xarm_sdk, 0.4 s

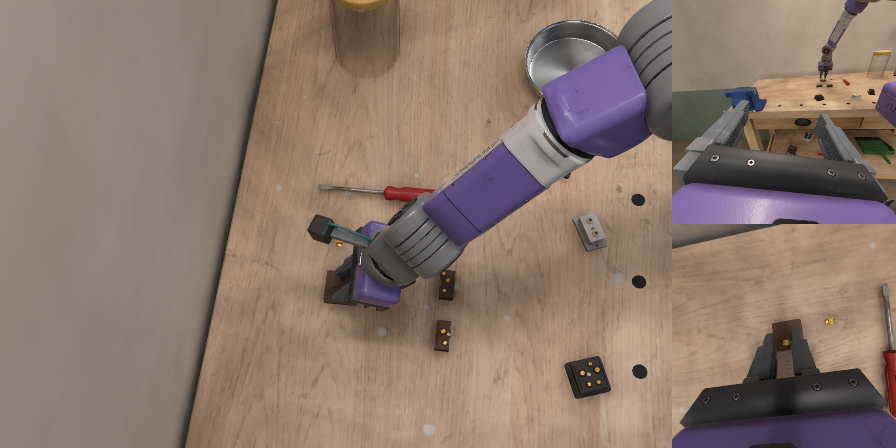R 200 -761 38, 1 -43 -90, -100 -2 0, 24. L 410 48 217, 11 -99 -7, -96 -9 -28, 94. Camera 482 -663 970, -36 -12 -92, -14 99 -8
right.set_servo_cartesian([200.5, -761.3, 38.1, 179.9, -25.7, -88.6])
right.set_gripper_position(216)
left.set_servo_cartesian([410.1, 48.2, 216.6, -104.3, -73.5, -160.0])
left.set_gripper_position(850)

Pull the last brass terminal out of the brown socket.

right.set_servo_cartesian([200.1, -766.4, 23.3, 180.0, -26.2, -88.3])
left.set_servo_cartesian([410.0, 48.4, 216.6, -104.2, -73.5, -160.0])
